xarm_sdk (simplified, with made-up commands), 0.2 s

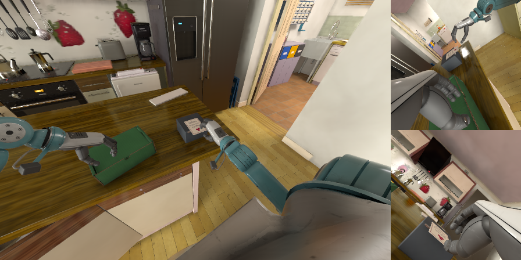R 442 -304 117, 74 -6 -67, 67 -5 74, 24, tips 15 27 124, 21 66 125, 4 66 125. L 496 86 136, 1 -3 -100, -26 96 -4, 40, tips 15 -19 124, 21 -74 126, 4 -74 126. Base. Head -32 43. Camera 96 -44 520, 63 -39 -68, -52 -85 0
right.set_servo_cartesian([442.2, -304.0, 116.8, 132.0, 0.0, 85.7])
right.set_gripper_position(211)
right.move_thumb(15.2, 27.3, 124.2)
right.move_index(21.3, 66.1, 125.3)
right.move_middle(4.3, 66.2, 125.2)
left.set_servo_cartesian([496.5, 85.8, 136.4, -178.0, 0.0, -164.7])
left.set_gripper_position(350)
left.move_thumb(15.2, -19.3, 124.2)
left.move_index(21.2, -74.1, 125.5)
left.move_middle(4.5, -73.6, 125.5)
base.move(0.0, 0.0, 0.0)
head.move(-31.6, 42.6)

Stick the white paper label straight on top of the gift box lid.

right.set_servo_cartesian([452.2, -303.1, 92.8, 132.0, 0.0, 85.7])
right.set_gripper_position(215)
right.move_thumb(15.4, 27.2, 124.2)
right.move_index(21.3, 66.2, 125.4)
right.move_middle(4.3, 66.4, 125.3)
left.set_servo_cartesian([496.3, 86.0, 136.3, -178.0, -0.1, -164.7])
left.set_gripper_position(353)
left.move_thumb(15.0, -19.0, 124.2)
left.move_index(21.1, -74.3, 125.6)
left.move_middle(4.5, -73.8, 125.6)
base.move(0.1, 0.0, 0.0)
